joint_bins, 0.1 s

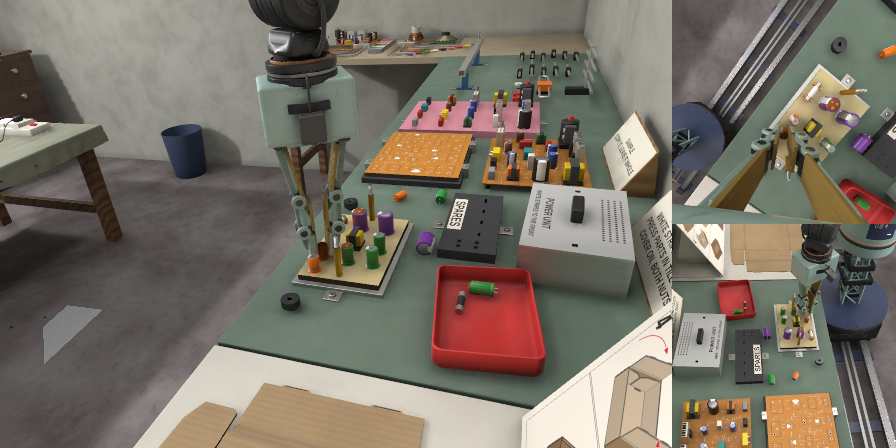R joints 37 46 117 -1 17 -65, 574 -407 49, -1 0 -100, 48 -88 0, 14. Torso joints 160. Camera -7 -659 417, 82 32 -48, 32 -94 -9

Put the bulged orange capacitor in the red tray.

128 126 128 128 129 128 10 128
